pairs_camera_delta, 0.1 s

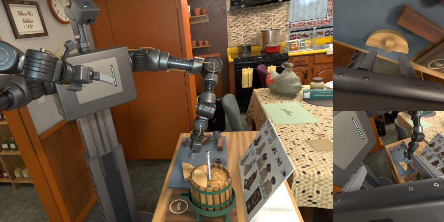R -240 -99 776, 44 9 89, 90 -4 -44, 110. L 128 253 1195, -21 92 34, 2 35 -94, 50. Base. Camera 1546, -14 -93 -35

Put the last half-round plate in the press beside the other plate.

R: position x=+0 y=+0 z=+0 | L: position x=+0 y=+16 z=+5
